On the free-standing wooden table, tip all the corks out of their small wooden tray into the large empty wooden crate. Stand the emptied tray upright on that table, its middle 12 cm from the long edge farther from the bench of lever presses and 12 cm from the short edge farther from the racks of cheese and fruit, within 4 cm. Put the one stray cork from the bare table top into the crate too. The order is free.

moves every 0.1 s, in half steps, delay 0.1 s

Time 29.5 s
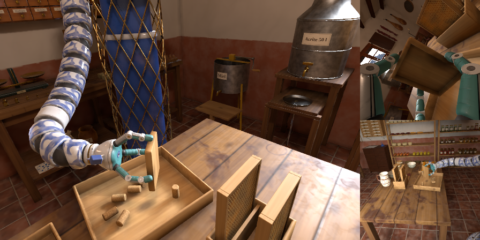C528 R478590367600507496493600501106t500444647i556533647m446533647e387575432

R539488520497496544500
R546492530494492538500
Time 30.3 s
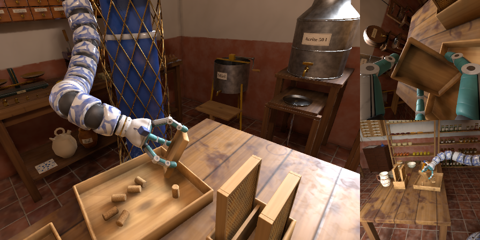C528 R498592382586550507451586487106t500444647i556533647m446533647e401564434

R584520591484474537500
R580522596484474534500
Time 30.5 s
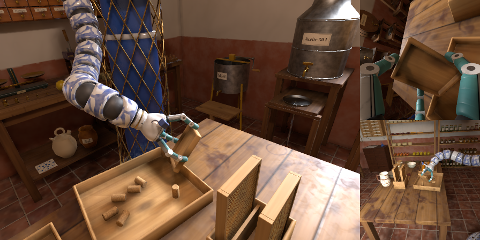C528 R505594390579560511443579479106t500444647i556533647m446533647e409561435

R576522600484472534500
R569526607485472536500
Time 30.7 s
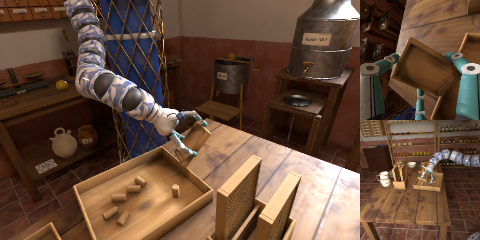C528 R512596398572568514437572470106t500444647i556533647m446533647e417559437

R564530613484472537500
R558532616485474536500
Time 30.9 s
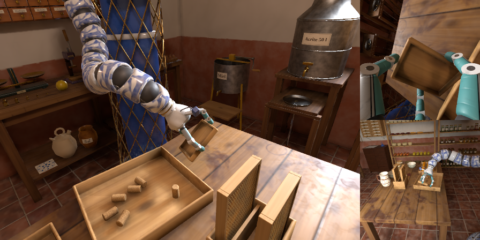C528 R516598405565574516434566464106t500444647i556533647m446533647e425557440

R551536620485474536500
R545534623485474536500
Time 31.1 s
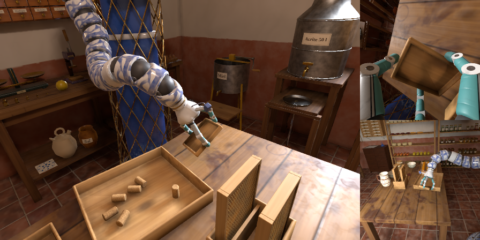C528 R522603417553583517430554454106t500444647i556533647m446533647e433556445

R541536625485474536500e584480569
R537538626485474536500e587482572
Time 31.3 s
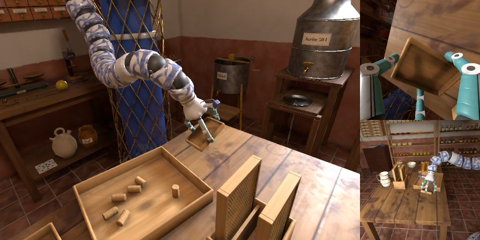C528 R526606428542589517428544446106t500444647i556533647m446533647e441556450

R537540626484474534500e588486581
R537542629484474534500e596492591
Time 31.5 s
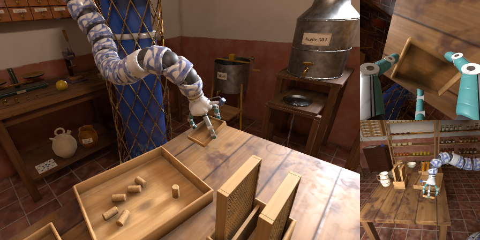C528 R529610438532593516429535439106t500444647i556533647m446533647e448554456

R534542621485478533500
R532548600482484530500
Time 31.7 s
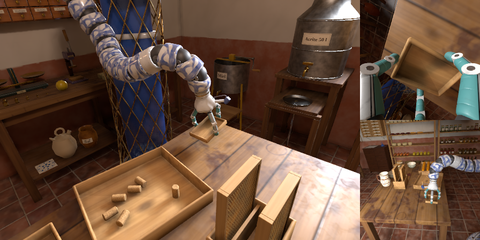C528 R532614449521597514431525432106t500444647i556533647m446533647e456554464

R529554574479490527500
R521556550479494525500
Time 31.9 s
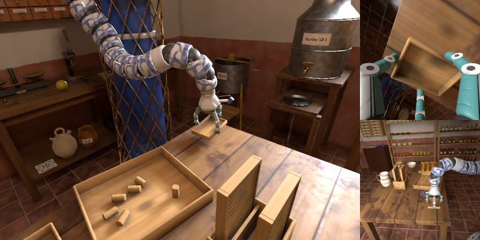C528 R535618457512599510432515428106t500444647i556533647m446533647e464554472

R515552534482498519500
R510542518488498510500
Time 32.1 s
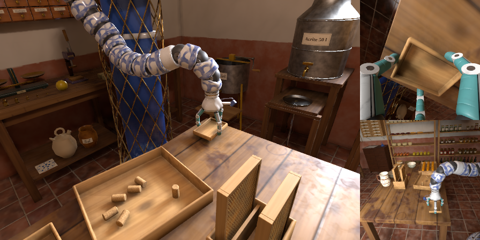C528 R536624461504600505432506427106t500444647i556533647m446533647e471555480

R503536508492500506500t500504500i473493499m526492499
R497524503t500501500i489498501m511497501
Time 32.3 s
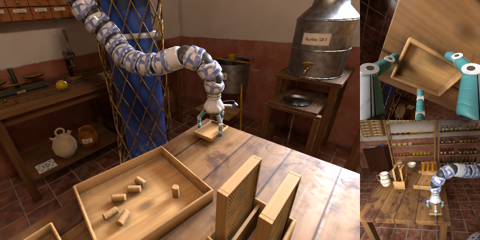C528 R537626462502600502432502426106t500444647i556533647m446533647e475555484

Rt500499500i501500500m499500500
R499502501t500497500i503502500m498502500
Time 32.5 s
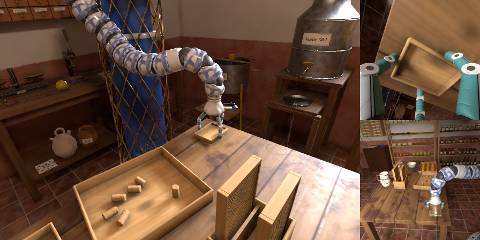C528 R537629462500600500432500426107t500444647i556533647m445532647e476556486

Rt500495500i504503500m497503500
Rt500485500i510506500m490506500
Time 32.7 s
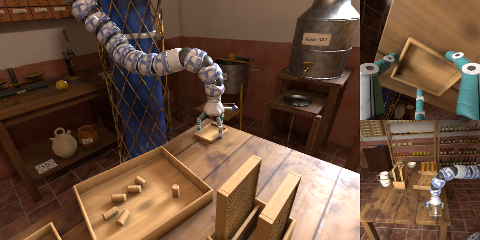C528 R537630462500600500432500426111t500442647i558534647m443533647e476556486

Rt500485500
Ri503501500m495502500
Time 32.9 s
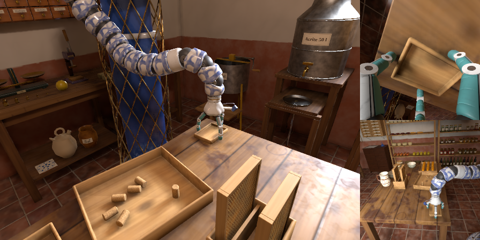C528 R537630462500600500432500426127t500433648i564538647m437537647e476556486

Rt500495499i499499500
hold
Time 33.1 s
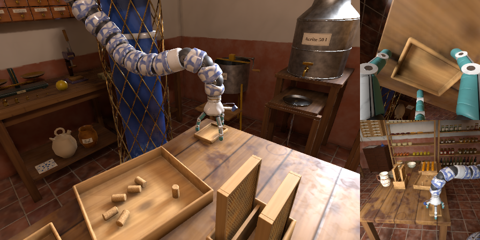C528 R537630462500600500432500426135t500426647i566538647m434538647e476556486

hold
hold
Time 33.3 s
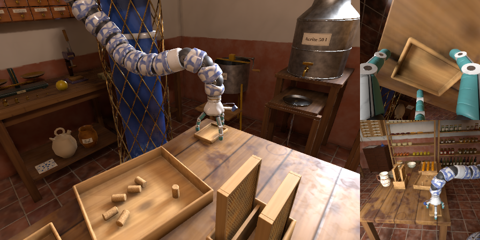C528 R537630462500600500432500426134t500425647i565538647m435538647e476556486

R500480503
R497458503
R490430504497500494500
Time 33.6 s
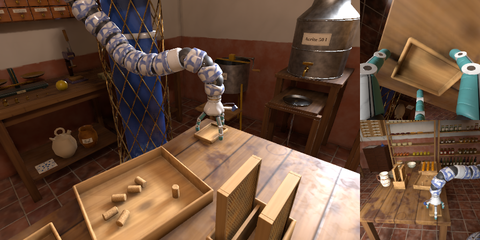C528 R537629462500600500432500426134t500425647i565538647m435538647e476556486

R480414506495500487500
R473418511491500480500
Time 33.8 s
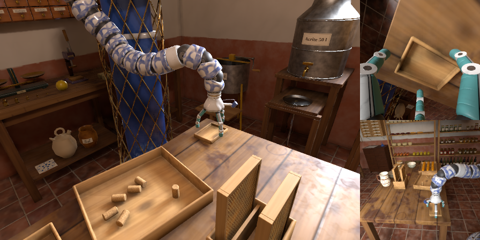C528 R537624462501600499432500426134t500425647i565538647m435538647e474555485

R466436515490500479500e404474458
R464454518490500476500e394470454
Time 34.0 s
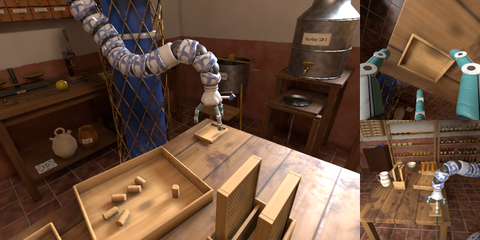C528 R535616463507600497432502426134t500425647i565538647m435538647e468555483

R461452521488500475500
R453446527487500471500
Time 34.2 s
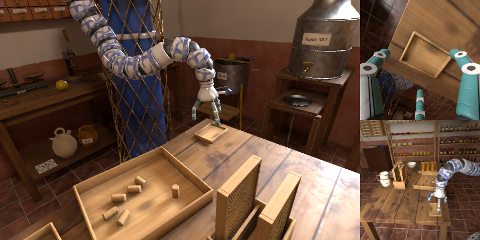C528 R533613464513599494433504426134t500425647i565538647m435538647e460554480

R455450529488498469500
R461464524491498475500
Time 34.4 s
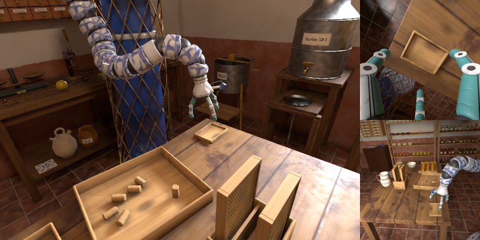C528 R530609465519598490433505426134t500425647i565538647m435538647e450552476

R472470518494500480500
R482484510497500489500
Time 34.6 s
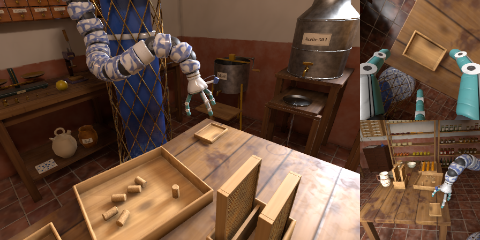C528 R526605467527595486434508426134t500425647i565538647m435538647e441553474

hold
hold
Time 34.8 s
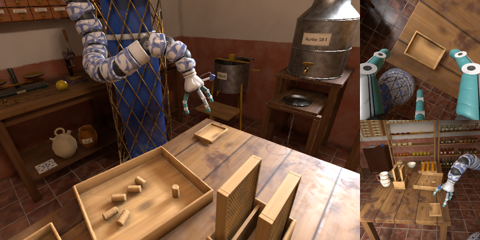C528 R524602469533593484434510425134t500425647i565538647m435538647e437553474

hold
R501498501
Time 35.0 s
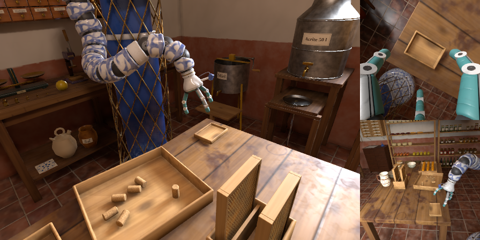C528 R523602469534593484434511425134t500425647i565538647m435538647e436553474

R501498501
hold
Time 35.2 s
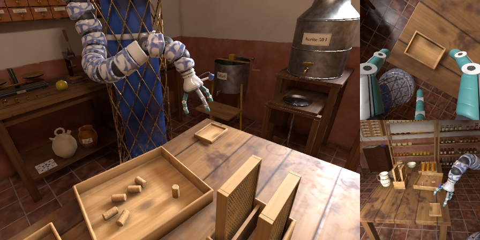C528 R523602469534593484434511425134t500425647i565538647m435538647e436553474

hold
hold
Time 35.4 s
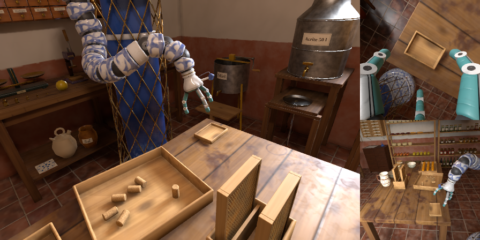C528 R523602469534593484434511425134t500425647i565538647m435538647e436553474

hold
hold
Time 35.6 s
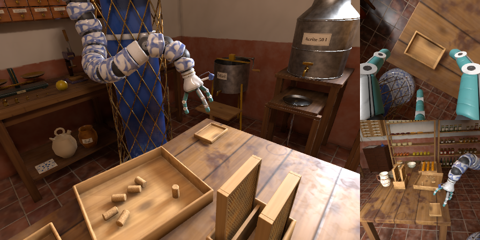C528 R524602469534593484434511425134t500425647i565538647m435538647e436553474

done
